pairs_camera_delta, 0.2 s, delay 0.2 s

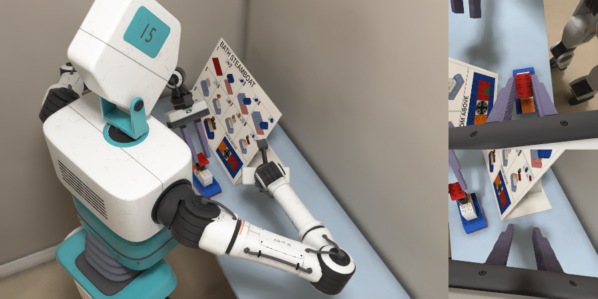R 107 76 1665, -4 3 100, 100 -1 4, 37. L -73 22 1747, 30 92 25, -85 38 -37, 31. Base. Camera 1433, 2 -67 -74

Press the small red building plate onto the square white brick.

R: position x=+0 y=+0 z=+0 | L: position x=+6 y=+9 z=-3 rotation rx=-0.1 ry=+0.0 rz=-0.1 grip=-31 | base forward=+0 left=+0 turn_left=+0.0
